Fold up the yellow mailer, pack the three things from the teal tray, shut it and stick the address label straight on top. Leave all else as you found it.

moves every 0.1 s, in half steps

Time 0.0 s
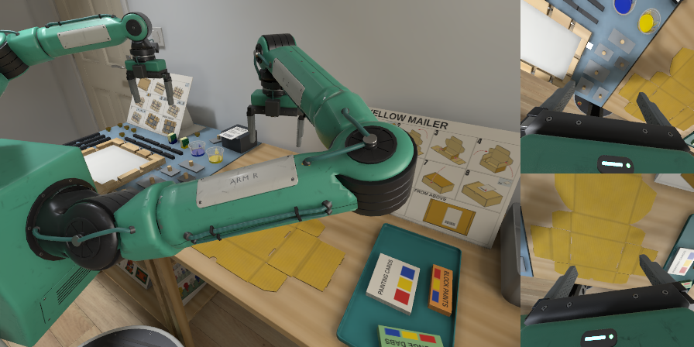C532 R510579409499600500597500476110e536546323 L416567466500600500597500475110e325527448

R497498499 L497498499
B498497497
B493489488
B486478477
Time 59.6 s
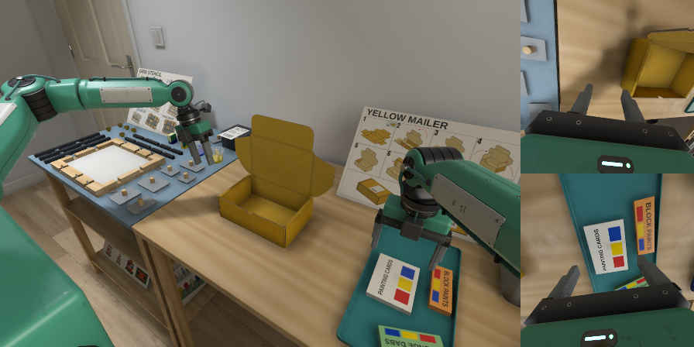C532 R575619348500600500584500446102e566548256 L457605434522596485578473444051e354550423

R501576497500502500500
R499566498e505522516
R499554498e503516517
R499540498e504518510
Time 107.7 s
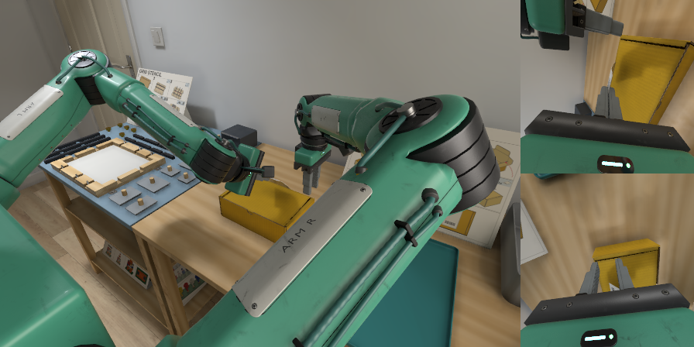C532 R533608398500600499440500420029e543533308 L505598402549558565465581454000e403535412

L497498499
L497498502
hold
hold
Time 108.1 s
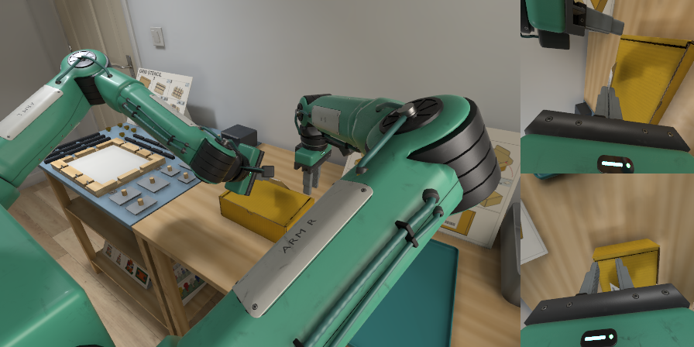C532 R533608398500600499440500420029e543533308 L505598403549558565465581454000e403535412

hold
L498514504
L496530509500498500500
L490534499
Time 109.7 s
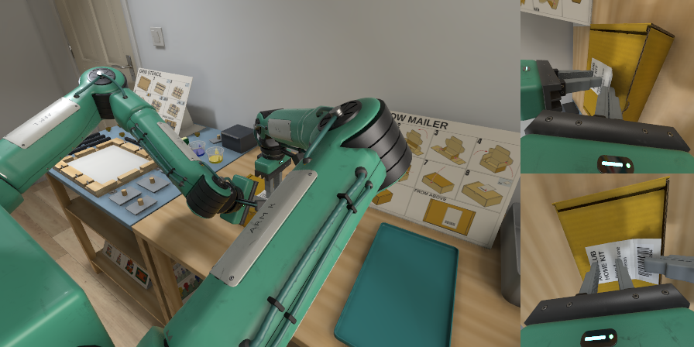C532 R509621410500600499440500420029e531538324 L500616399549558565465581454000e408544414

hold
hold
L499498498501500497514
hold
L499498498500500500500
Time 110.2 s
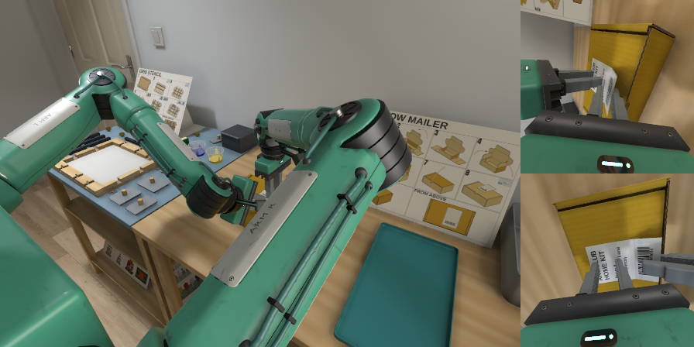C532 R509621410500600499440500420029e531539324 L501616399549558565466582454014e408545414

hold
L495496496
L490488487
R498504497 L481478476
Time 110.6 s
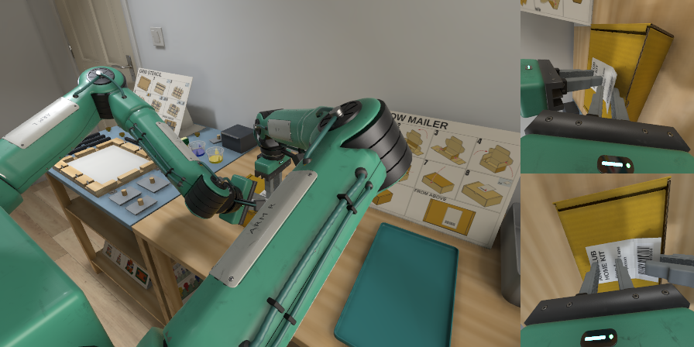C532 R509621410500600500440500420029e532539324 L500615398549558565465582454014e407544414

R496486493 L472464461
R490468487 L458454455e486466492
R478462469 L432454481e451464504
R466474453 L407460512e409470520
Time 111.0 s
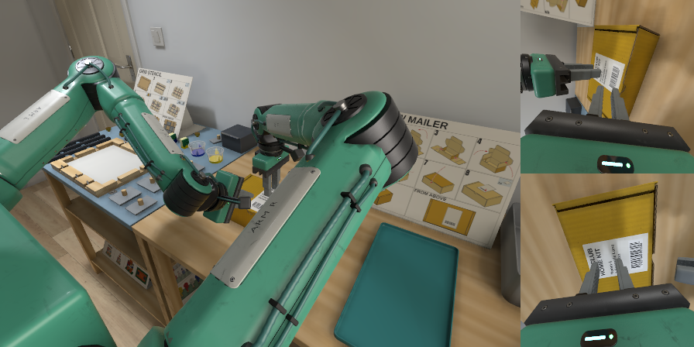C532 R507616407500600499441500420029e532535322 L490607391549558565465582454014e402537414

R470500462 L394464534e383478527
R483522480 L402468534e383482520
R495534491 L438480521e423494512
R500530496
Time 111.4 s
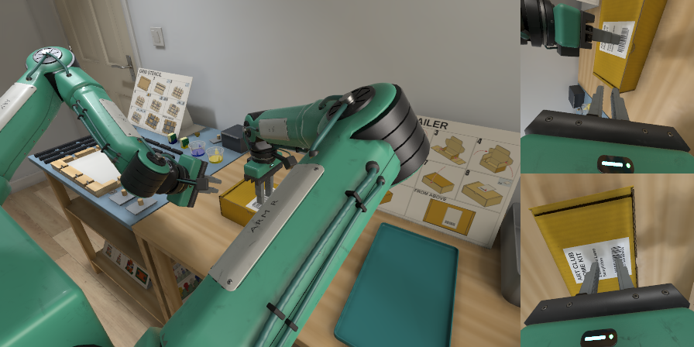C532 R502619402500600499441500420029e533534320 L471601397549558565466582454014e380533418

R502516496
hold
R501504497
L500498500
hold
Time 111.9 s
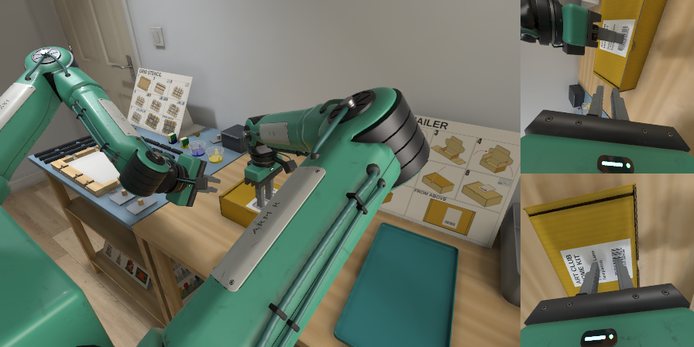C532 R503621402500600500441500420029e533534320 L471601397549558565465582454014e380533418

hold
R501486497500500500516 L494494501500500500540
R503462493 L488488507500500500540
R519428474e508464467 L485486509500500500540
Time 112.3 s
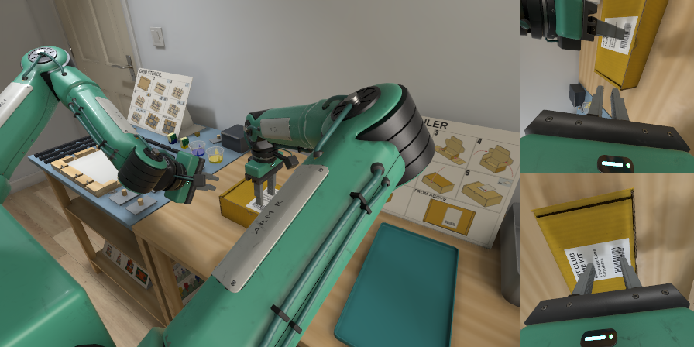C532 R503616401500600500441500419045e534533319 L470599399549558565465581453014e378533418

R537410449e521452443 L484486508500500500540
R553420430e536458424 L485486507502500499540
R565442418 L488486507502500499540
R573462408 L486488508500500500527
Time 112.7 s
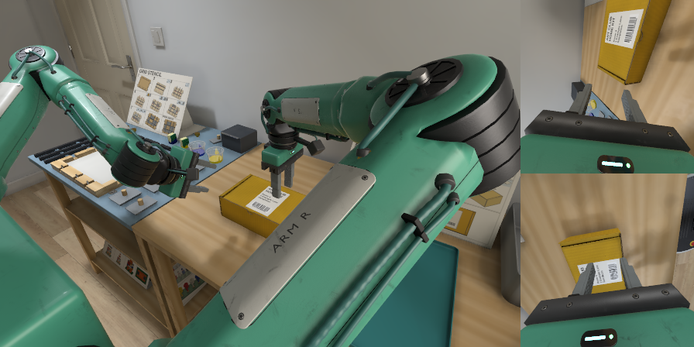C532 R516601386500600500441500419045e541523302 L467597401549558565466582454054e372533418

R575474405 L488488507
R576478402e544496400 L490492504
R574480403497500499500
R576480402 L499498498
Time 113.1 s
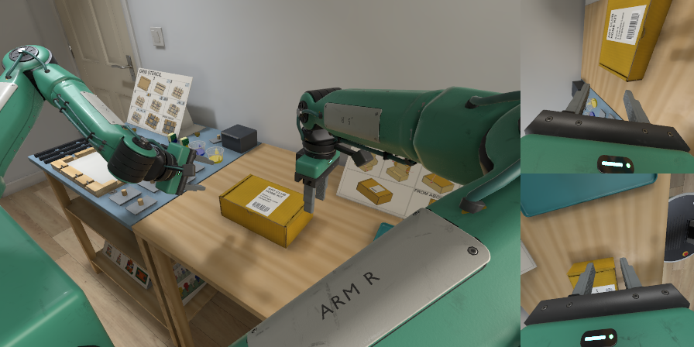C532 R532596366500600500441500419045e551522279 L465596402549558565466582454060e368532418

R571482410
R544488442e517508443
R514496480e502500485
hold
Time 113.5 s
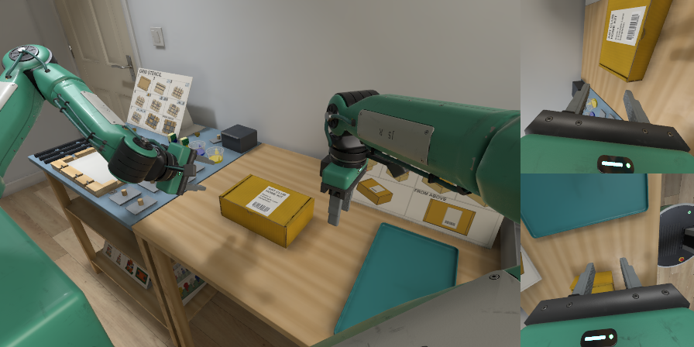C532 R540595356500600500441500419045e555524265 L465596402549558565466582454060e368532418

hold
hold
hold
hold
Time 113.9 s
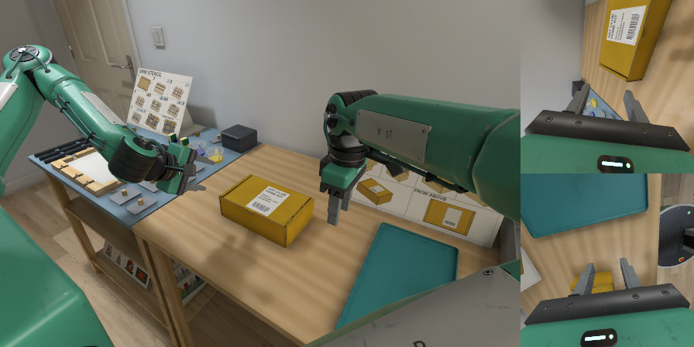C532 R540595356500600499441500419045e555524266 L465596402549558565466582454060e368532418

hold
hold
R499498498
hold
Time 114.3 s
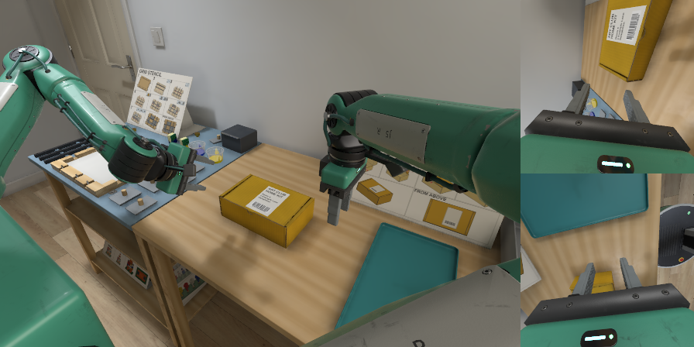C532 R540595356500600499441500419045e555524266 L465596402549558565466582454060e368532418

hold
hold
hold
hold
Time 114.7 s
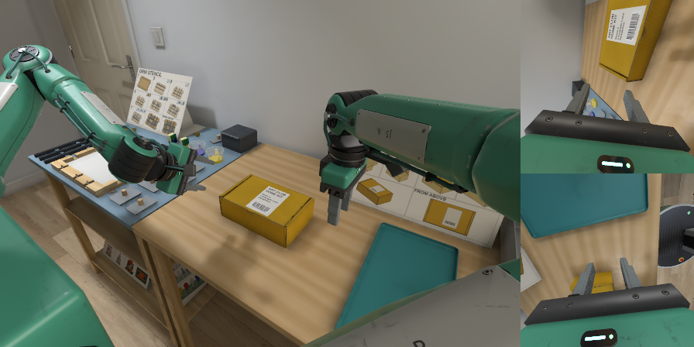C532 R540595356500600499441500419045e555524266 L465596402549558565466582454060e368532418

done
